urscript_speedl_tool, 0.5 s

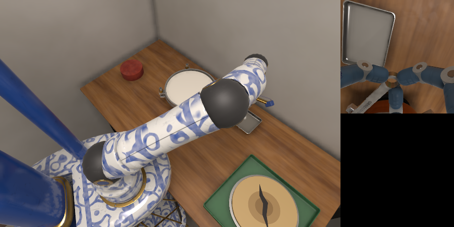R 232 736 483, 0 100 -2, -90 -1 -44, 15, tips 0 -20 131, 10 4 131, -14 6 131. Base. Camera 1642, -6 83 55, 100 7 0

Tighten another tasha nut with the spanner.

speedl(in_tool([-0.042, 0.004, 0.001, 0.01, 0.00, -0.01]), a=5)
rq_move(255)
set_thumb([0.000, 0.000, 0.000])
set_index([0.000, 0.000, 0.000])
set_middle([0.000, 0.000, 0.000])
set_base([0.000, 0.000, 0.000])
